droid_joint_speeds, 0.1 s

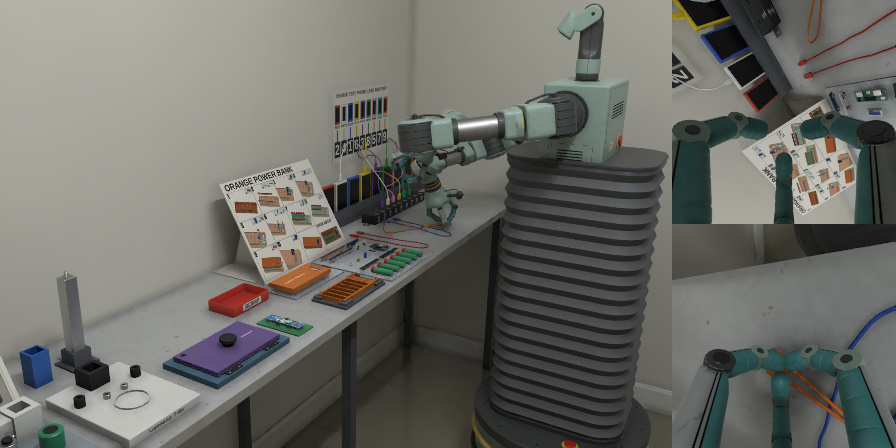R joints 62 9 -85 70 117 -137 58, 466 -99 12, -23 -37 -90, 50 75 -44, 3, tips 0 -7 133, 6 4 134, -14 4 126. L joints 82 41 -90 133 71 -111 127, 530 157 238, 73 0 -68, -68 0 -73, 36, tips 0 26 133, 22 -13 133, -23 -13 133. Torso joints 384. Base. Camera -401 1960 679, 52 -80 -29, -84 -54 0

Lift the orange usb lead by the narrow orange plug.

[0.00, 0.00, 0.00, 0.00, 0.00, 0.00, 0.00, 1.00, 0.000, 0.033, -0.024, -0.023, -0.011, -0.026, 0.023, -0.016, -0.013, 0.00, 0.00, 0.00, 0.00, 0.00, 0.00, 0.00, 0.75, 0.000, 0.000, 0.000, 0.000, 0.000, 0.000, 0.000, 0.000, 0.000, 0.000, 0.000, 0.000, 0.00]
